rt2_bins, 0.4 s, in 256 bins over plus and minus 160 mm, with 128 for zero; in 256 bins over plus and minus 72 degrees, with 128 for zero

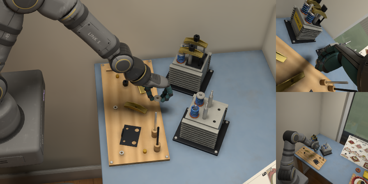R 511 78 76, 0 0 -100, 100 -5 0, 18, tips 12 24 104, 20 55 105, 5 55 106. Base. Camera 355 -720 1071, 8 64 -77, 99 -12 0

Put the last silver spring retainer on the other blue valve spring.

0 169 90 167 128 128 141 245 128 128 128 128 128 128 128 128 128 128 128 128
